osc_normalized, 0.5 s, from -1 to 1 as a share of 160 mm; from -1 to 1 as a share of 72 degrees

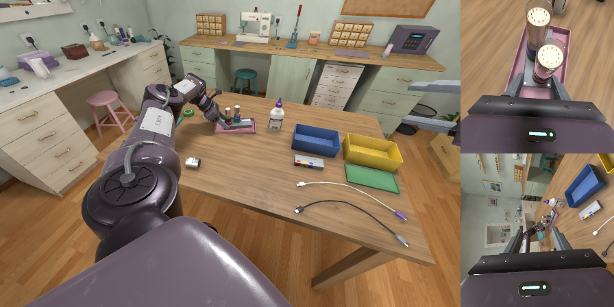R 590 112 363, 20 92 -33, 13 -36 -93, 60. L 516 678 23, 56 -33 -76, -51 -86 0, 57. Camera 103 68 545, 41 57 -71, 81 -59 0

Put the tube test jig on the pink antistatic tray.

[0.003, 0.003, -0.002, 0.000, 0.000, 0.000, -0.09, 0.004, 0.004, -0.005, 0.000, 0.000, 0.000, -0.26]
